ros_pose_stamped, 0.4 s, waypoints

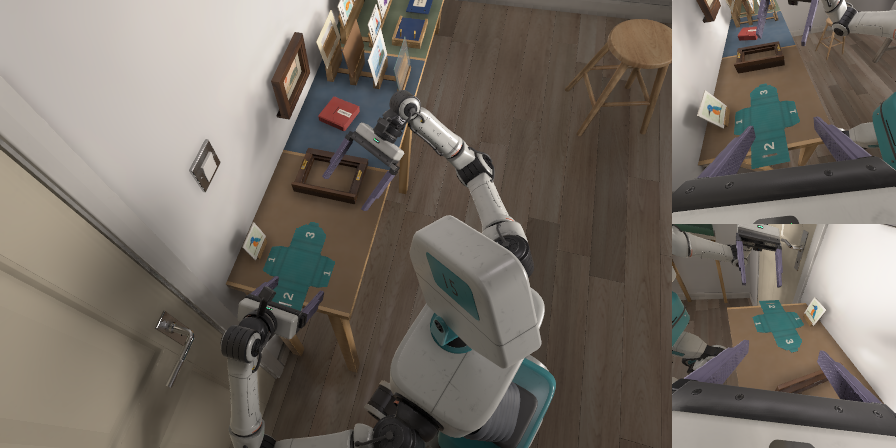R 483 -189 120, 17 80 -58, 99 -14 9, 128. L 429 97 101, 17 -70 -70, -96 -26 2, 109. Base. Camera 40 296 1151, 35 -33 -88, -80 -59 -10
right_pose: {position: {x: 0.4835, y: -0.1891, z: 0.1201}, orientation: {x: -0.657, y: -0.599, z: -0.372, w: 0.269}}
right_gripper: {position: 0.1280}
left_pose: {position: {x: 0.4287, y: 0.0974, z: 0.1007}, orientation: {x: 0.735, y: -0.555, z: 0.303, w: 0.246}}
left_gripper: {position: 0.1090}
base: {forward: 0.0000, left: 0.0000, turn_left: 0.000}

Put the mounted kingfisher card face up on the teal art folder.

right_pose: {position: {x: 0.5078, y: -0.1358, z: 0.1437}, orientation: {x: -0.577, y: -0.691, z: -0.296, w: 0.319}}
left_pose: {position: {x: 0.4599, y: 0.0853, z: 0.0788}, orientation: {x: 0.760, y: -0.547, z: 0.285, w: 0.204}}
left_gripper: {position: 0.0987}
